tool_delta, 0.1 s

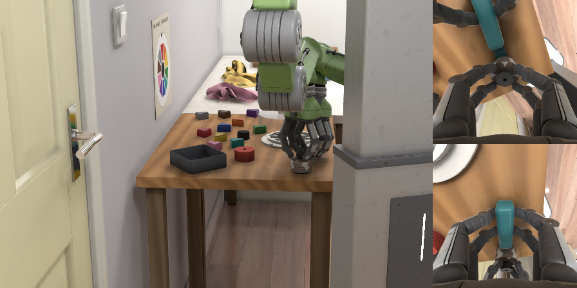R 251 571 1888, -7 98 -20, 94 0 -34, 20, tips 18 -17 146, 18 19 146, -18 19 146, -18 -18 145. L 211 539 1778, 0 100 0, 79 0 -62, 28, tips 18 22 146, 18 -22 146, -18 -22 147, -18 22 146. Base. Camera 591, 0 28 96, 100 2 0

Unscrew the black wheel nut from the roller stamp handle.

R500500499500500500485t500534480i500454470m500454468r500545468 L501500500500500557500i500499500m500500500r500501500 B500500500
